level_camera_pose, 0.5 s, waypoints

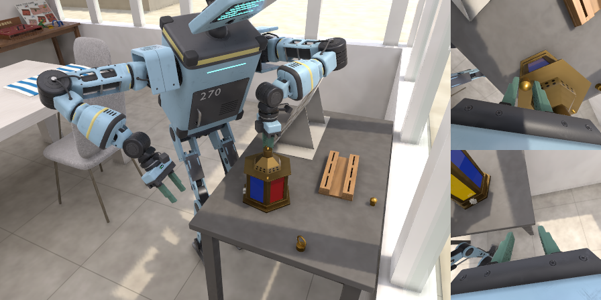R -191 706 819, 54 81 -22, -38 0 -92, 50. L 127 645 986, 0 100 -1, 28 -1 -96, 29. Base. Camera 806, -2 55 84, 100 4 0
R452677455554581478462500408050 L532661496500600499528499404029 B500500500

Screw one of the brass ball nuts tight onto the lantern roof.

L532661497500600499520499402011
